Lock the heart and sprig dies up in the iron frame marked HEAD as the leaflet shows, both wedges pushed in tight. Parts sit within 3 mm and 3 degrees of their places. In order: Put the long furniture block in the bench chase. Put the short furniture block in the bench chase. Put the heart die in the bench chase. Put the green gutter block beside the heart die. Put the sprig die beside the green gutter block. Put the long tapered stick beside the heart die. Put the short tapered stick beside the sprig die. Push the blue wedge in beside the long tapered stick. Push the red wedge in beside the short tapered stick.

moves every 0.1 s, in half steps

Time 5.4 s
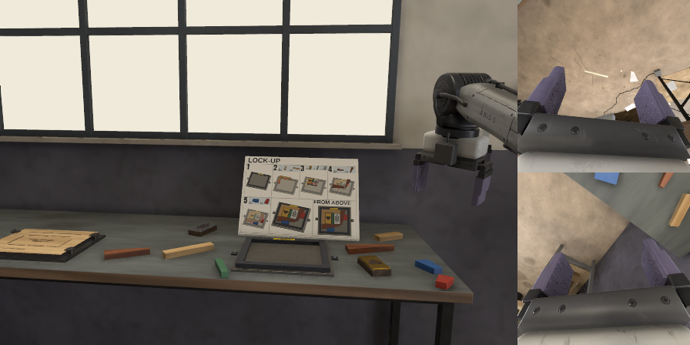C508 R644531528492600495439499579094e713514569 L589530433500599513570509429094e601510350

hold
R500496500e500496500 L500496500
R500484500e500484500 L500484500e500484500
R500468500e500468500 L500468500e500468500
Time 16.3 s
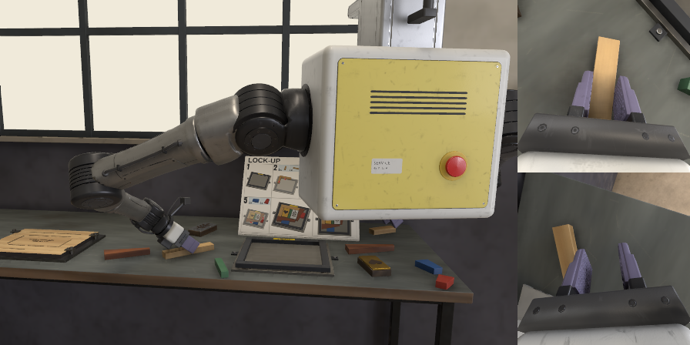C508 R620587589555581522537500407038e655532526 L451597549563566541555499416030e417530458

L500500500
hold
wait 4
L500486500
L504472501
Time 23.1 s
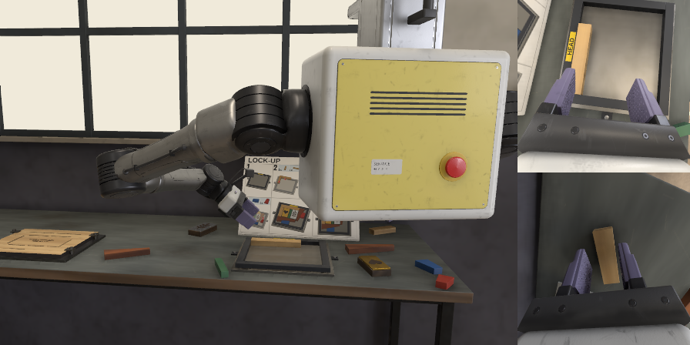C508 R620589608526596511540500408038e645530531 L498574548576565503491516402070e424529477

hold
hold
R506522502
R512540504500502500500
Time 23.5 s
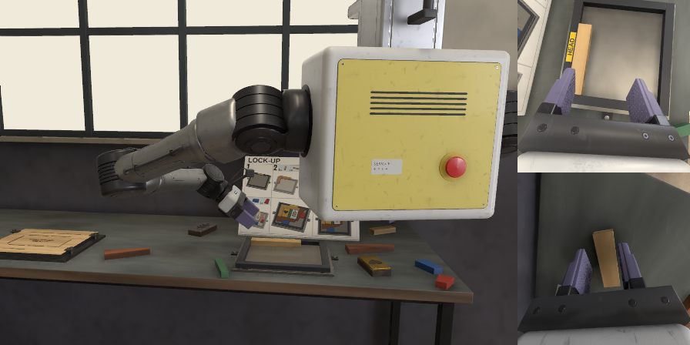C508 R621592608526596510540499408038e644530531 L499574548576565503491516402070e424529477

R512544501
R507536500
R502528501
R500518500
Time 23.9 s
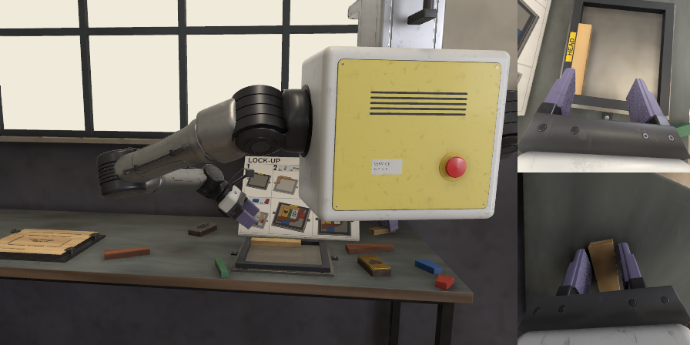C508 R623599608526596510539499408038e641533531 L499574548576565503491516402070e424529477

hold
hold
R502500501502500501462
hold
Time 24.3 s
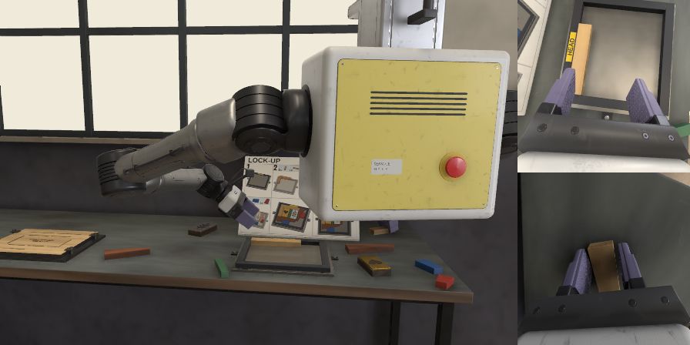C508 R623600608525596511539500408038e641534531 L499574548576565503491516402070e424529477

R500500500
hold
hold
hold
hold
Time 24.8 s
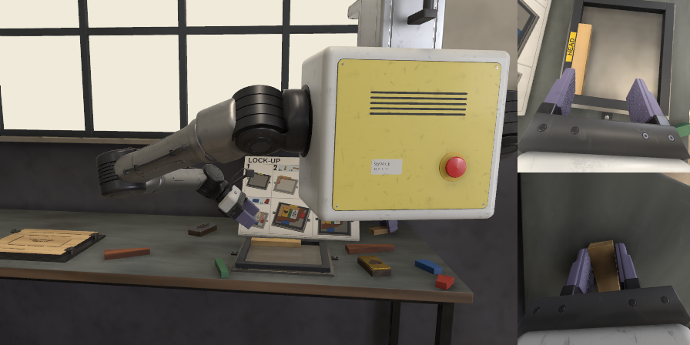C508 R623600608525596511539500408030e641534530 L499574548576565503491516402070e424529477

hold
hold
hold
R500486500 L465494480496500499500
R498472496 L426488461493500500500
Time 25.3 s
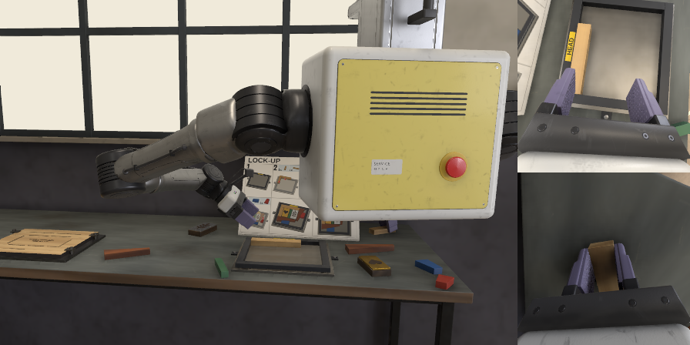C508 R623598609525596511539500408029e642534530 L496574547576565502490515402070e422528475

R488464470500496500500 L407488451492500501500
R475466441498490499500 L409490451492500501500
R469472418498484499500 L414494451492500501500
R457480409500480500500 L414496451492502501500
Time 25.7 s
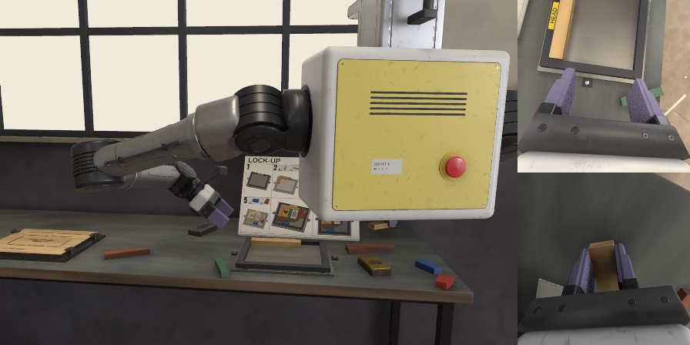C508 R618591598525596513545500411029e654532527 L477572536575566499491509401070e415522462

R443488406499478502500 L411498452492502501500
R434490409497478500500 L414498454492500501500
R429492415497478500500 L426500458492500501500
R423494420498476499500 L442502468492500501500
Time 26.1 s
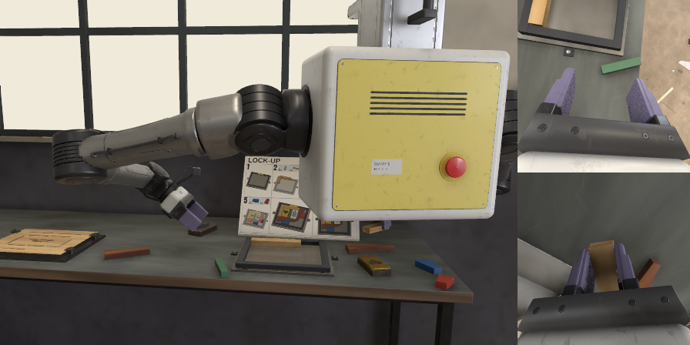C508 R605588579522596517559500419029e660534523 L459571526575566495490503400070e411516452

R416496428500476500500 L468502483494500501500
R410496433500476500500 L489502494
R408498439499478502500
R404498444499476502500
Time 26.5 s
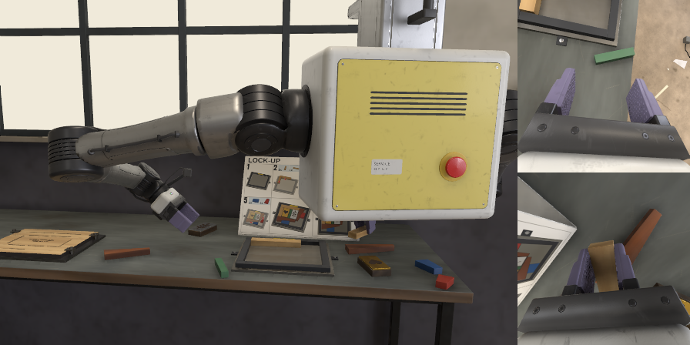C508 R589588566520596520571500429029e653538524 L455572524575566493491500400070e411515450

R399498450498476499500e434510520 L500500500
R397498456500478500500e426508521
R396500465500478500500e420508519
R394502471500476500500
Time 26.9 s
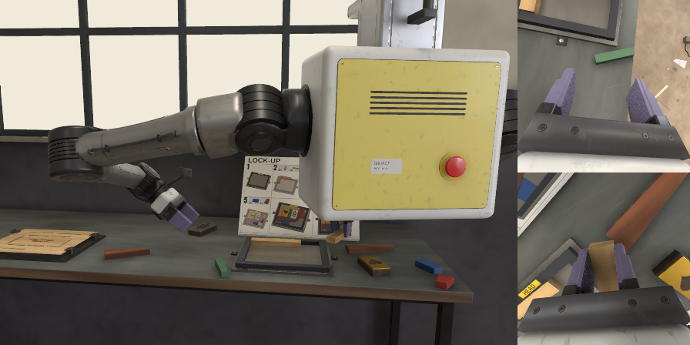C508 R568587556516596523582500442029e638540528 L455572524575566493490500400070e411515450

R391500477500476500500
R389500480499478502500
R390502486499478502500
R389502490500476500500
